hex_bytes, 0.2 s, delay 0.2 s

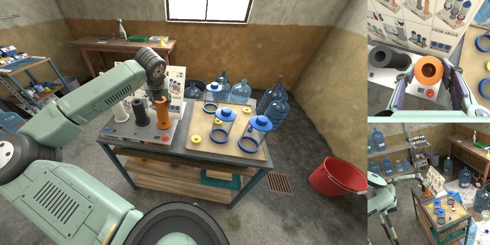R -107 369 512, -4 88 47, 100 0 9, 57. Camera 556, 0 70 71, 100 0 0

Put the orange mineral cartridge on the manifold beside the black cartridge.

7BE800871800800800947
